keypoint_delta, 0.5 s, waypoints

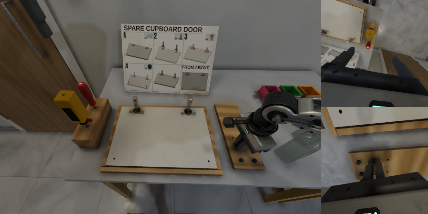R 273 449 200, -1 100 -1, -12 1 99, 8. L -287 105 286, 0 100 0, -100 0 0, 110. Base. Head 0 50. Camera 1320, 0 77 64, 100 0 0

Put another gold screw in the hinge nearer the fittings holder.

R496471502499499509501499493 L500500500 B500500500
